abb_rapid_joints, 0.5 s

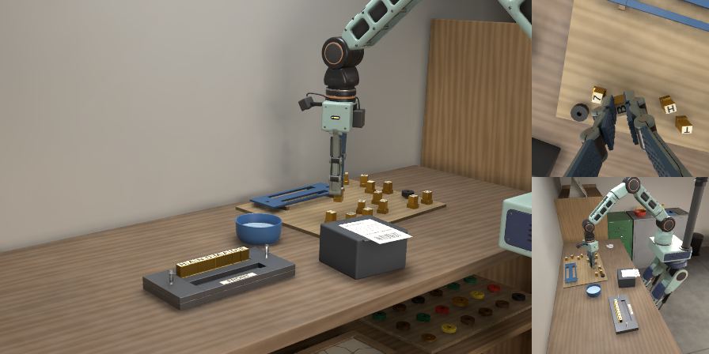R joints -1 41 8 92 -7 47 -23, 569 55 889, 1 0 -100, 56 -83 0, 14. Torso joints 354. Base. Camera -521 1166 1298, 74 -62 -25, -64 -77 2
MoveAbsJ [-0.5,40.5,7.6,92.3,-6.9,47.4,-23.0], vmax, fine, tool0;
g_MoveTo 13.9;
Set_torso [353.6];
Set_base [0.0,0.0,0.0];

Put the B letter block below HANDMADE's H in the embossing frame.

MoveAbsJ [-17.7,36.6,0.9,94.1,-1.3,49.3,14.8], vmax, fine, tool0;
g_MoveTo 7.1;
Set_base [-0.1,0.1,0.0];
